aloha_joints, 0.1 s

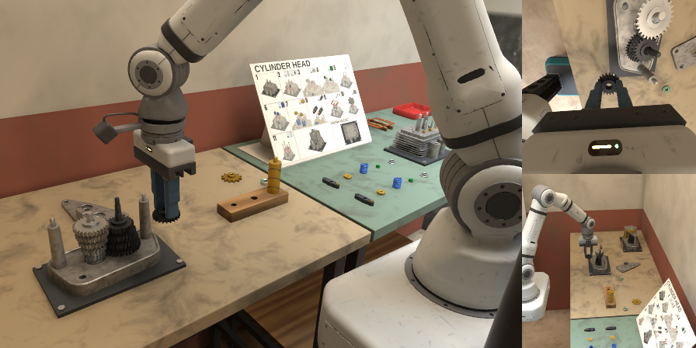R joints -44 23 113 0 44 128, 403 327 140, 0 0 -100, 99 11 0, 25. Torso joints 499. Base. Camera -183 575 496, 73 -54 -42, -58 -81 6
[-0.762, 0.399, 1.975, -0.003, 0.771, 2.229, 0.23, 0.499, 0.000, 0.000, 0.000]

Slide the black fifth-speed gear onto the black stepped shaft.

[-0.754, 0.462, 1.803, -0.003, 0.881, 2.237, 0.14, 0.499, 0.000, 0.000, 0.000]
